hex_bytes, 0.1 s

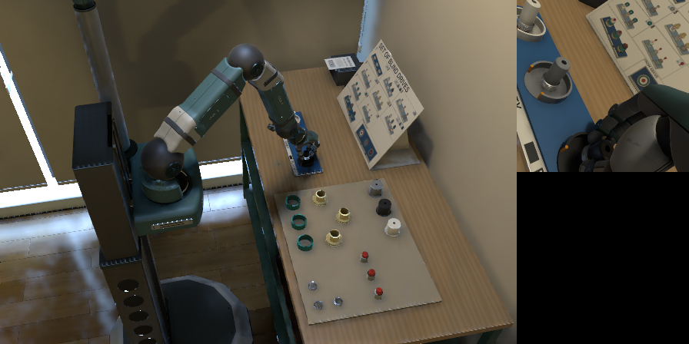R 155 1386 1411, 0 100 0, 77 0 64, 18, tips 16 30 124, 24 62 125, 6 64 125. Base. Camera 1434, -1 72 69, 100 1 0

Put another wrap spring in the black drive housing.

80280081E800800800F727F17F380A800812808800800800800800800
